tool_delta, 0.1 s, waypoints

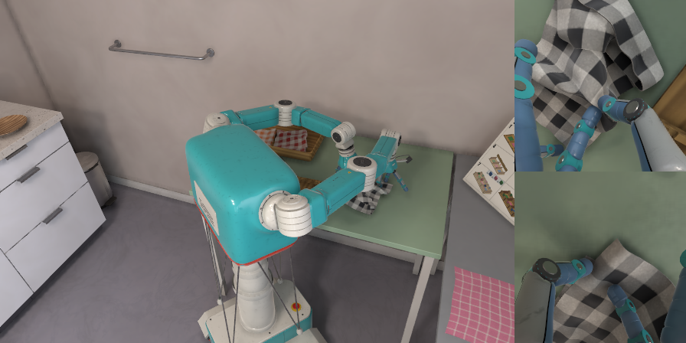R 423 1082 1224, 0 100 0, -68 0 -73, 25, tips 0 -19 123, 96 0 109, 0 19 123, -96 0 108. L 290 1032 1192, 20 97 -14, -66 2 -75, 0, tips 0 6 124, 76 0 122, 0 -7 124, -75 0 122. Base. Camera 1095, -6 62 78, 100 9 0

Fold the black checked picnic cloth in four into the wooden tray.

R500501504500500500492t500505500i500500500m500496501r500500500 L500500500499500501499t500486492i500500500m500520488r500500500 B500500500
